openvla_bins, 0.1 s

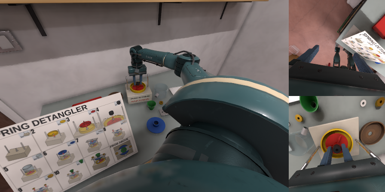R -46 -91 750, -1 75 66, -96 17 -21, 31. L -482 114 114, 0 75 66, 63 -52 58, 110. Base. Head -51 41. Camera 551, 0 -75 -66

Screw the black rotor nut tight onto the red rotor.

128 128 128 128 130 130 44 128 128 128 128 128 128 255 128 128 128 128 128
